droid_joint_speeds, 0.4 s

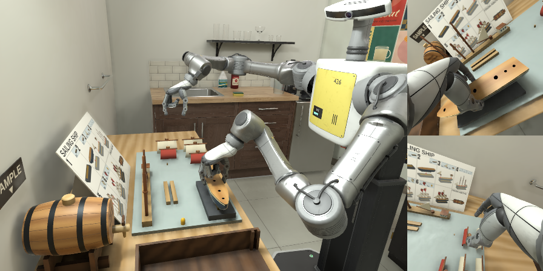R joints 66 74 -54 99 -109 63 -120, 670 -274 246, 5 26 -97, 98 -20 0, 38, tips 12 13 134, 17 89 136, 7 47 81, -11 43 71. L joints 42 30 -58 125 18 -105 79, 555 60 86, -2 -1 -100, -100 -6 2, 33, tips 13 -15 134, 16 -81 135, 7 -48 68, -11 -47 60. Torso joints 753. Base. Camera 721 843 536, -15 -93 -34, -99 15 2

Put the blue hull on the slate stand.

[0.00, 0.00, 0.00, 0.00, 0.00, 0.00, 0.00, 0.63, 0.000, 0.000, 0.000, 0.000, 0.000, 0.000, 0.000, 0.000, 0.000, 0.000, 0.000, 0.000, 0.01, 0.00, 0.01, 0.01, 0.01, -0.01, -0.01, 0.67, 0.003, 0.050, 0.007, -0.005, -0.052, 0.010, 0.000, 0.000, 0.000, 0.000, 0.000, 0.000, 0.000, 0.000, 0.000, 0.000]
